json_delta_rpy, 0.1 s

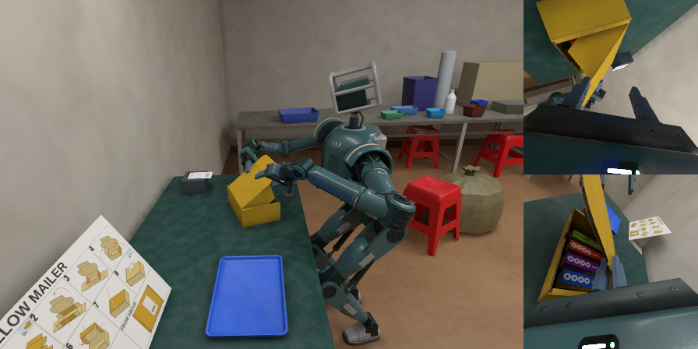R 486 -26 145, 15 95 -27, 55 15 82, 7. L 434 196 198, 50 -72 -48, 81 19 55, 71. Base. Camera 548 1241 672, -9 -92 -39, -99 11 -4

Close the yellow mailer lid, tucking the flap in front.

{"right": {"grip": 0.06}, "left": {"position": {"x": 3.2, "y": -15.9, "z": 9.6}, "rotation": {"roll": 0.1, "pitch": 5.0, "yaw": 0.9}, "grip": 0.91}}
